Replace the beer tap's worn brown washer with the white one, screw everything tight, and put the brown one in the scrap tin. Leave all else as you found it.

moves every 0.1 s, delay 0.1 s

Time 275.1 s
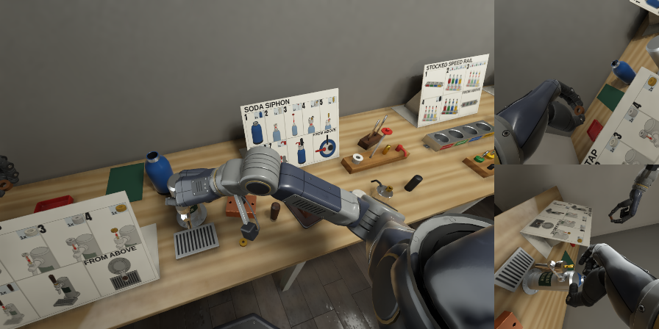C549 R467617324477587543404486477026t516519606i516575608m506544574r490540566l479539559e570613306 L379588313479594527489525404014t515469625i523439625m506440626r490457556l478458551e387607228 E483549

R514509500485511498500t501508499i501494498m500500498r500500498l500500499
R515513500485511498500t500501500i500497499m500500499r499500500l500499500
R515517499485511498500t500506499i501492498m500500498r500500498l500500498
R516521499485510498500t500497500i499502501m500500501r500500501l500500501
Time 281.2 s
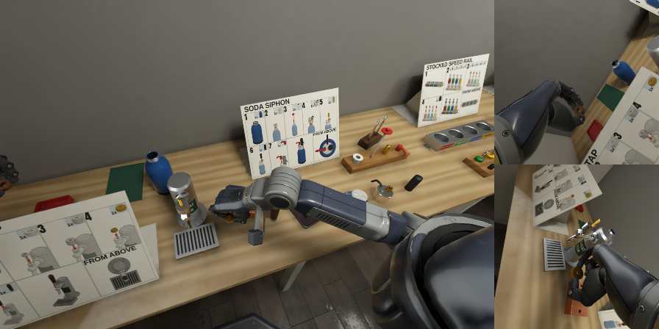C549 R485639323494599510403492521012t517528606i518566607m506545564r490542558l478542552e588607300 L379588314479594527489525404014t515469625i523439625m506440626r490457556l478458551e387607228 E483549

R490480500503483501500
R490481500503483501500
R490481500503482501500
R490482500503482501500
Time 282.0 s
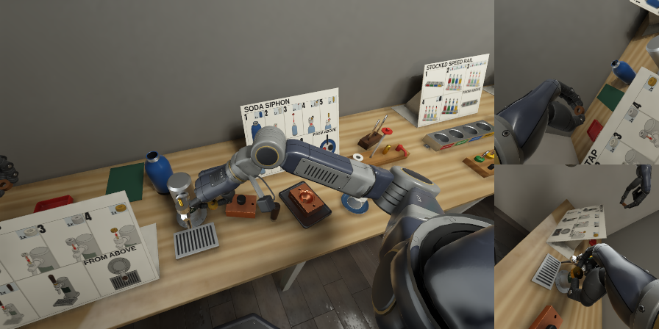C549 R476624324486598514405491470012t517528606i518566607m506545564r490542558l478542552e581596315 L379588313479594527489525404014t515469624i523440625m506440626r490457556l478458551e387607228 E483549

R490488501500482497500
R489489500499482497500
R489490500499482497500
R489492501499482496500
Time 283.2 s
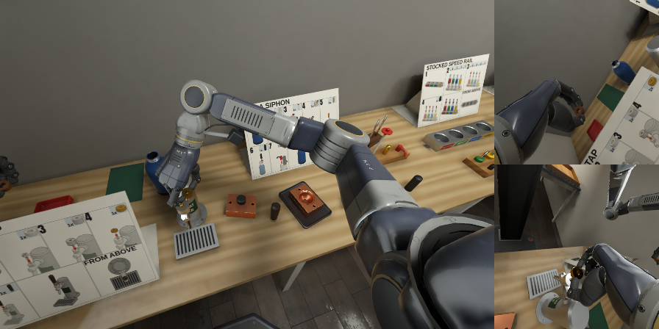C549 R461615325494600503457500410012t518528606i518566607m506545564r490542558l478542552e545578331 L379589313479594527489525404014t515470624i523440625m506440625r490457556l478458551e387607228 E483549

R492499501500482496500
R493501500500483496500
R493505500500487498500
R494509500500492499500
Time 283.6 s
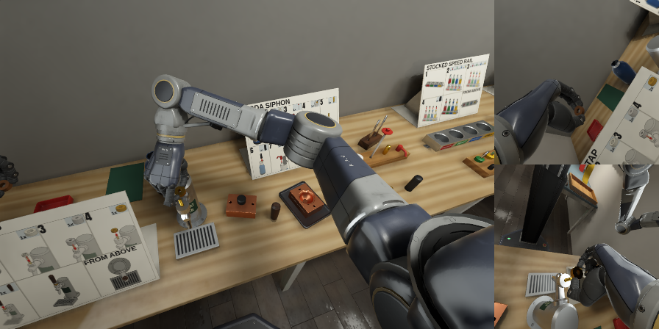C549 R457615326499600500485500401012t518528606i518566607m506545564r490542558l478542552e528573329 L379588313479594527489525404014t515470624i523440625m506440625r490457556l478458551e387607228 E483549

R497513500500496499500
R500514499
R501509499
hold
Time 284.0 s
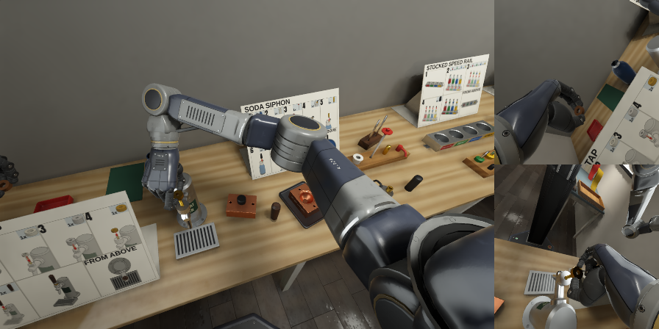C549 R455620326500600500491500400012t518528606i518566607m506545564r490542558l478542552e525575328 L379588313479594527489525404014t515470624i523440625m506440625r490457556l478458551e387607228 E483549

hold
hold
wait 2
R503499499
hold
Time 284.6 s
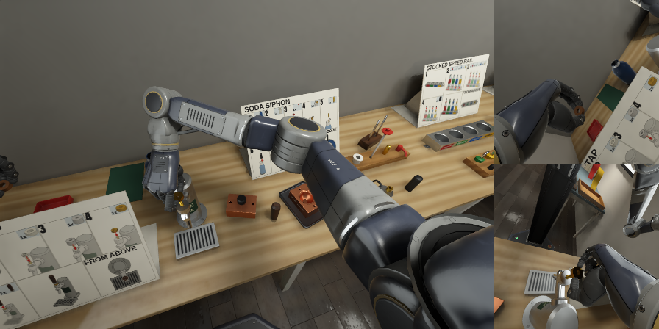C549 R455621326500600500491500400012t518528606i518566607m506545564r490542558l478542552e525575328 L379588313479594527489525404014t515470624i523440625m506440625r490457556l478458551e387607228 E483549

hold
hold
R501499500
hold
R500501500
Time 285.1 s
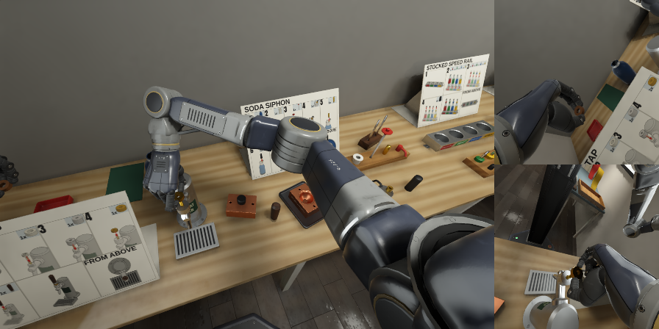C549 R455621326500600500491500400012t518528606i518566607m506545564r490542558l478542552e525575328 L379588313479594527489525404014t515470624i523440625m506440625r490457556l478458551e387607228 E483549

R501503500
R501505499
R502505499
R502505499
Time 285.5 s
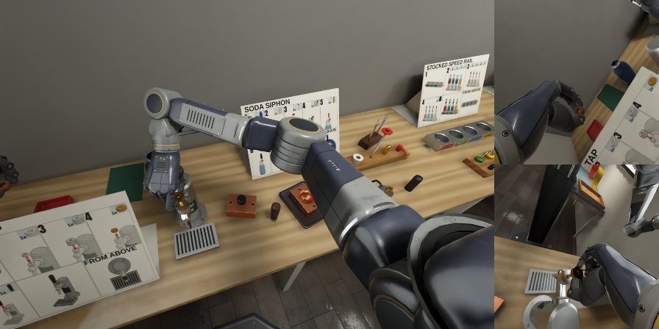C549 R455622326500600500491500400012t518528606i518566607m506545564r490542558l478542552e525576328 L379588313479594527489525404014t515470624i523440625m506440625r490457556l478458551e387607228 E483549

R502505499
R501505499
R501505499
R502505499
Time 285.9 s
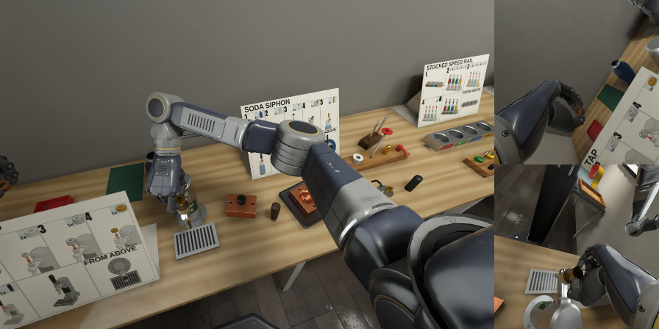C549 R455625326500600500491500400012t518528606i518566607m506545564r490542558l478542552e525577328 L379588313479594527489525404014t515470624i523440625m506440625r490457556l478458551e387607228 E483549

R502505500
R501504500
R501504499e498498500
R502504499
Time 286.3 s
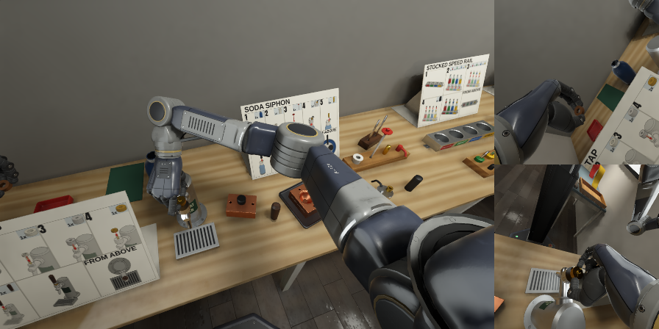C549 R455627326500600500491500400012t518528606i518566607m506545564r490542558l478542552e524578327 L379588313479594527489525404014t515470624i523440625m506440625r490457556l478458551e387607228 E483549

hold
hold
Li499505499
hold
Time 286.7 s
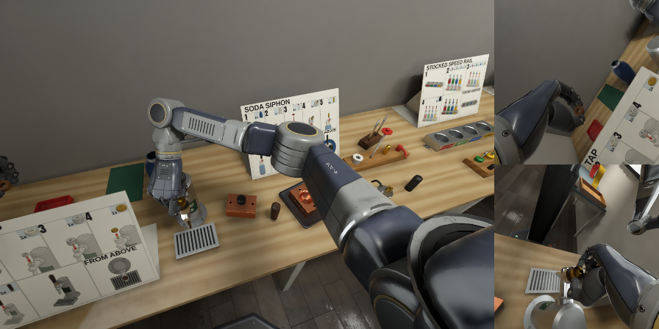C549 R455628326500600500491500400012t518529606i518566607m506545564r490542558l478542552e525578328 L379588313479594527489525404014t515469624i523440625m506440625r490457556l478458551e387607228 E483549

Rt500505499i501494498
R502500499t500508498i501491497r500500499
R502500499500507500500m500500499l500500499
R502500499500520500500t500509497i501491496r500501499
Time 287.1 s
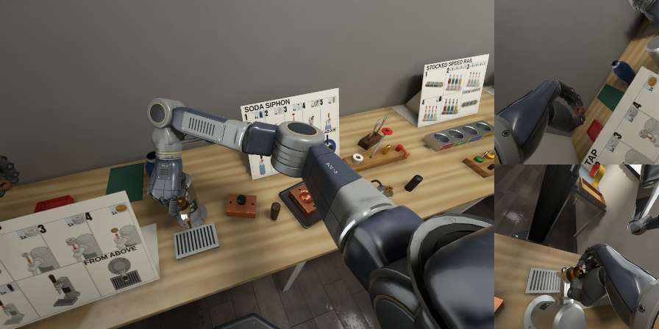C549 R455628326500600500487500401011t517529606i518565607m506545564r490542557l478542552e526578328 L379589313479594527489525404014t515469624i523440625m506440625r490457556l478458551e387607228 E483549

R502500500500533501500r500501499
R502501500500544501500e545514504
R501501500500551500500
R501500501500553500500
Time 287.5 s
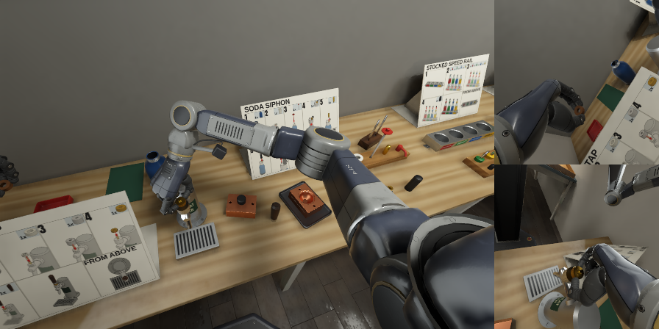C549 R455628326500600500440500420011t517529606i518565607m506545563r490543556l478542551e539582329 L379588313479594527489525404014t515469624i523440625m506440625r490457556l478458551e387607228 E483549

R501500501500551501500e541507496
R502500501500548501500
R502500500500546501500
R501500500500544500500e511504497
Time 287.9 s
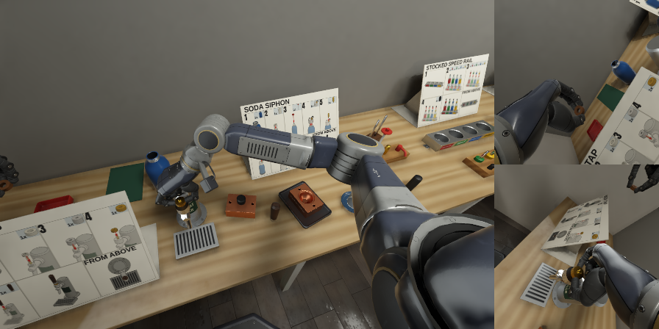C549 R455628327500600500400500491011t517529606i518565607m506545563r490543556l478542551e558585328 L379588313479594527489525404014t515469624i523440625m506440625r490457556l478458551e387607229 E483549

R501500501500543500500
R501500500500544500500
R501500500500545500500
R501500501501547500500e471506501
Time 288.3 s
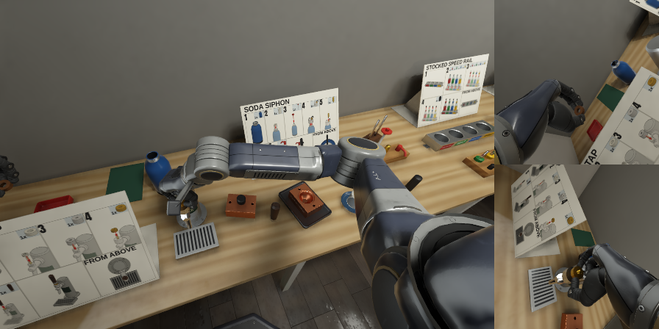C549 R456628327500600499415500553011t517529606i518565607m506545563r490543556l478542551e555588327 L379588314479594527489525404014t515469624i523440625m506440625r490457556l478458551e387607229 E483549

R501500501501550500500
R501500501500553500500e451506497
R501500501500554499500
R501500501501550499500
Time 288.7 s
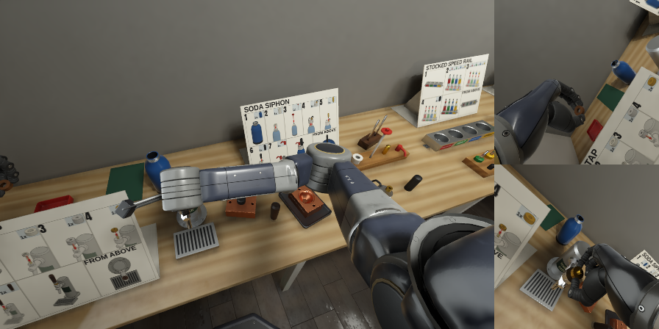C549 R456628327499600499476500597011t517529606i518564607m506545563r490543556l478542551e536591326 L379588314479594527489525404014t515469624i523440625m506440625r490457556l478458551e387607229 E483549

R502499501501541499500e459504489
R502499501500529499500t502505498i501495498
R502500501500515499500t501500500i500499500
Rt500498500i500501500
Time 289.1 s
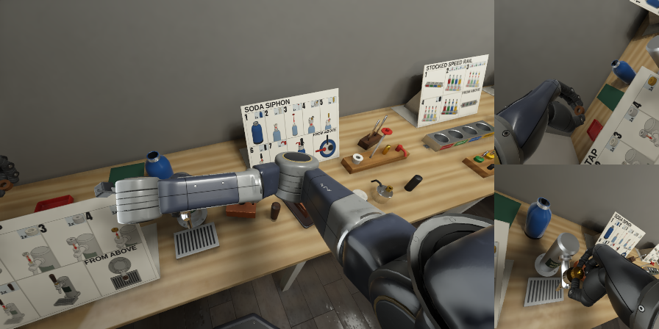C549 R456628327499600501519500598012t516529606i518565607m506545563r490543556l478542551e525593322 L379589314479594527489525404014t515469624i523440625m506440625r490457556l478458551e387607229 E483549

R502499501t500497500i500503500
R502499501499501498500t500496500i500504499e498495502
R502499500t500496501i499505500m500499502r500499502l500499501e498494502
R502498499499495499500t500496500m500499506r500498503e504495504 Lt500490498i499506498m500505498
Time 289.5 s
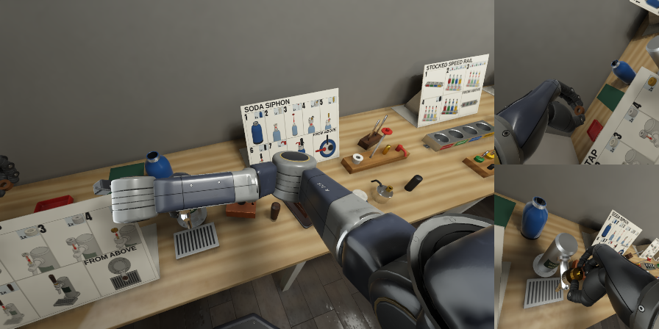C549 R456628327500600501521499598017t516524606i517568607m506545563r490543556l478542551e524592322 L379588314479594527489525404014t515469624i523440625m506440625r490457556l478458551e387607229 E483549

R502499499500482500500r500497504l501498505
R502499500500468500500m500500506r500499506l501499504
R502499500499457500500t500501500m500500505e542492512
R501500500499450500500m500500504r500500504l500500502
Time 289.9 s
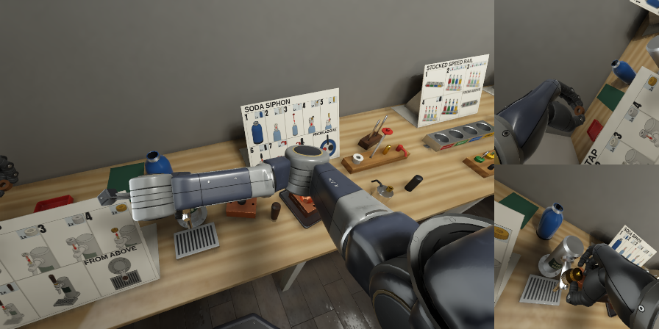C549 R456627327500600500486500599021t516521606i517571607m506544571r490540562l478540556e531591325 L379588313479594527489525404014t514470625i523440625m506440625r490457556l478458551e387607228 E483549

R501500500500448500500e551492506
R500500499500448500500m500500501r500500502l500500502
R500499499500449500500
R500499499499451501500l500500502e529484502
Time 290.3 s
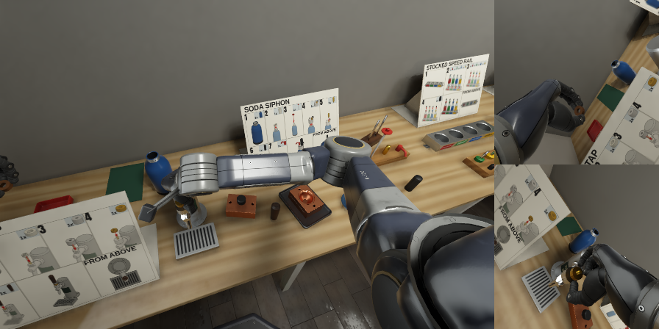C549 R456628327501600501415501553020t516523606i517571607m506544574r490540566l478539558e555586328 L379588313479594527489525404014t514470625i523440625m506440625r490457556l478458551e387607228 E483549

R500499500499455501500
R500499501499458501500l501500501
R499499500499459501500
R499498499499459501500
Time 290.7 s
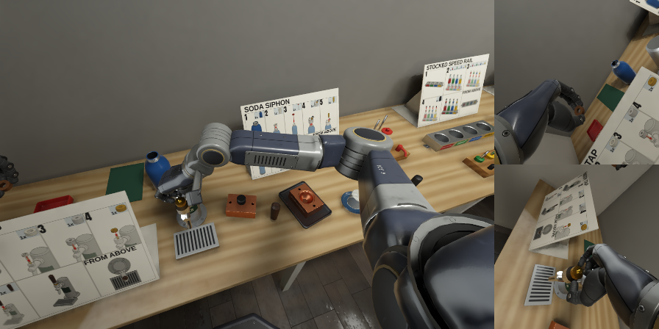C549 R456628327501600501400501499020t516523606i517571607m506544574r490540566l479539559e559582329 L379588313479594527489525404014t514470625i523440625m506440625r490457556l478458551e387607228 E483549

R500499498499457500500
R500500498500452500500e467499503
R500500498500449501500
R500499498500448500500
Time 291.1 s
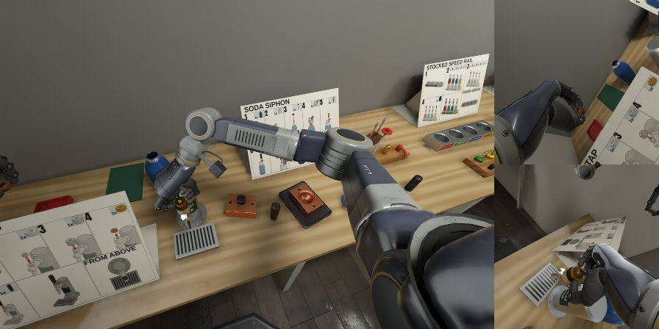C549 R455628327500600500423501436020t516523606i517571607m506544574r490541566l479540559e550583329 L379588313479594527489525404014t514470625i523440625m506440625r490457556l478458551e387607228 E483549

R501499497500450500500t501506500i501495501e448485499
R501498497500458500500t501507500i500497500
R502499498500469500500t501503499i501497499m500500499r500500499l500500499
R502499499500483500500t501505498i501495498m500500497r500500497l500500497 Lt502489497
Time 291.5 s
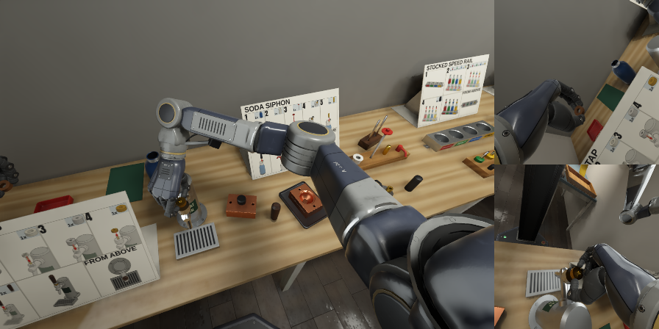C549 R455628326500600500485500401014t517527607i517568607m506544574r490541566l479540559e527578328 L379589313479594527489525404014t514470625i523440625m506440625r490457556l478458551e387607228 E483549

Rt500508497i501492497
R502500499501499500500m500500497r500500497l501500497
R501500499501503500500t500509497i501493497m500500497r500500497
R501500499501515500500t501509497m500500497l501501498
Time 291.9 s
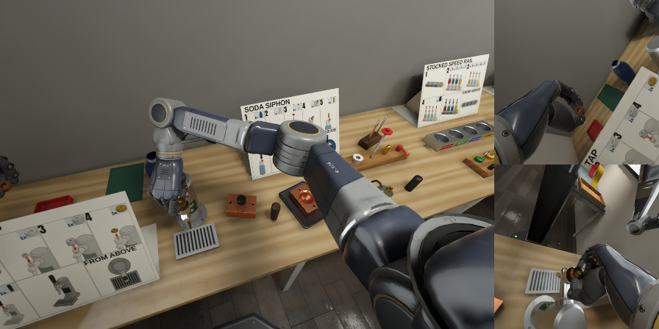C549 R455627326500600500490500401012t517528606i518565607m506544570r490540562l479540556e526577328 L379589313479594527489525404014t515469625i523440625m506440625r490457556l478458551e387607228 E483549

R501500500500529500500i501492497m500500497r500500497l500500498e529508505
R502500500500541500500m500500497l500500498
R502500500500549500500m500500497r500501497l500500498e549510503
R502500501500552500500
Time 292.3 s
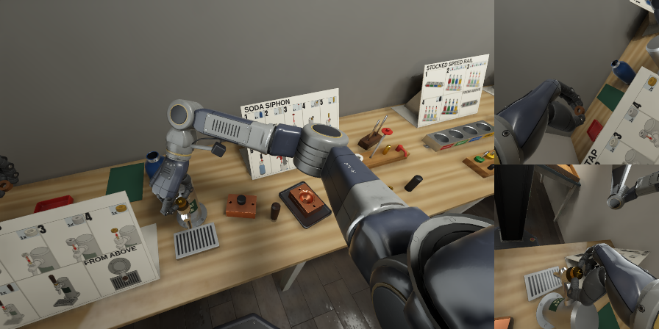C549 R455627326500600500436500423011t517529606i518565607m506544566r490540559l479540553e543581330 L379588313479594527489525404014t515469625i523440625m506440625r490457556l478458551e387607228 E483549

R502500501500552500500t501509496m500501497r500501498l500501498
R502500501501549501500e535500497
R502501500500545501500r499501498
R501500500500542500500e514497499
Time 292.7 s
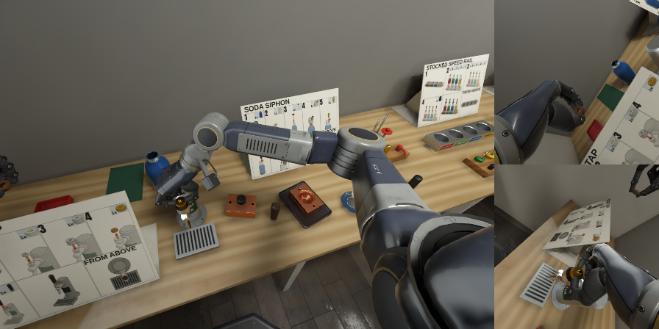C549 R455627327500600501403500477012t518529606i518566607m506545563r490541557l479541551e556582329 L379588313479594527489525404014t515469625i523440625m506440625r490457556l478458551e387607228 E483549

R501500500500541500500
R502500500500542500500
R502500500500544500500
R502500500500546500500
